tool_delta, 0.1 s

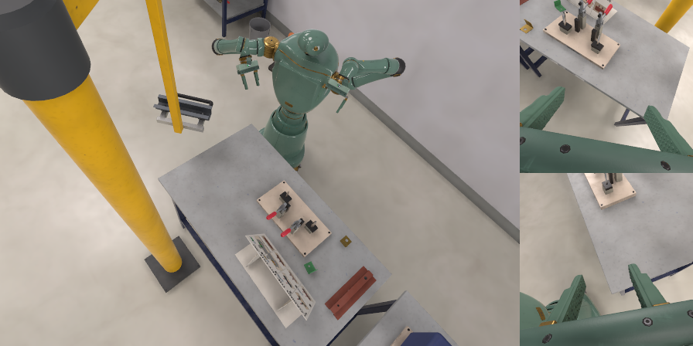R 105 1222 1195, 32 74 -59, -88 0 -48, 60. L 492 1154 1039, -37 73 -57, -87 -5 50, 110. Base. Camera 1566, 11 88 47, 99 -12 0

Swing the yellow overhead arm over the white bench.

R500501500 L500500501 B496527489
